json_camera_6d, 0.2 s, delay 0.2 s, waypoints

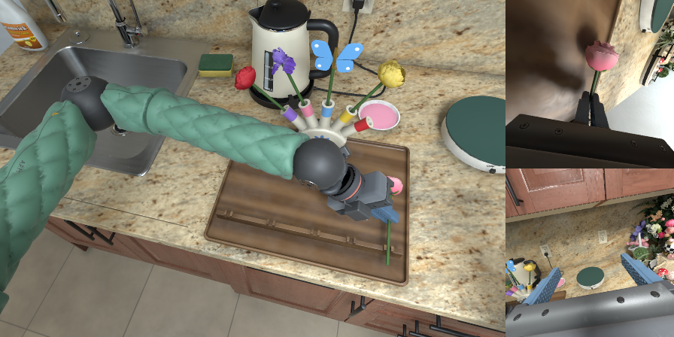R 437 53 261, 35 -77 54, 93 22 -29, 110. L 270 95 628, 76 49 42, 59 -27 -76, 5. Camera 631, -7 -53 -84
{"right": {"position": [0.437, 0.053, 0.261], "rotation": [-0.106, -0.606, -0.788, 0.932, 0.215, -0.291], "gripper": 0.110}, "left": {"position": [0.270, 0.095, 0.628], "rotation": [0.260, -0.825, 0.502, 0.592, -0.275, -0.758], "gripper": 0.005}}

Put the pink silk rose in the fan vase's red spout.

{"right": {"position": [0.437, 0.053, 0.261], "rotation": [-0.108, -0.605, -0.789, 0.932, 0.215, -0.292], "gripper": 0.110}, "left": {"position": [0.268, 0.086, 0.617], "rotation": [0.256, -0.829, 0.497, 0.588, -0.274, -0.761], "gripper": 0.007}}
